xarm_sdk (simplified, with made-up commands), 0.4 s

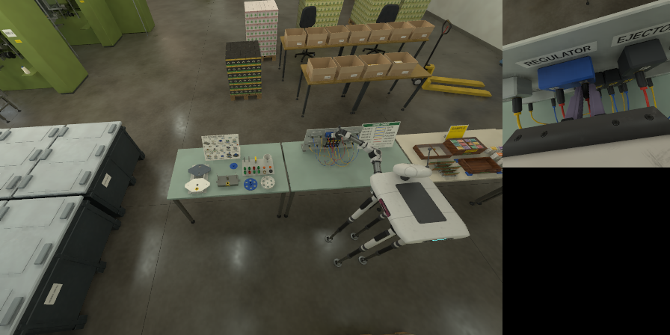R 921 177 266, 58 -3 -81, -4 -100 0, 13. Base. Camera -492 1138 1783, 59 -2 -81, -9 -100 -4
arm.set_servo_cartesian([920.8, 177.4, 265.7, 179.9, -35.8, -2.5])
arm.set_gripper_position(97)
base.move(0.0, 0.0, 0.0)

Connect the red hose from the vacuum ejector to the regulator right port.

arm.set_servo_cartesian([920.0, 177.6, 265.7, 179.9, -35.8, -2.5])
arm.set_gripper_position(236)
base.move(-0.2, 0.0, 0.0)
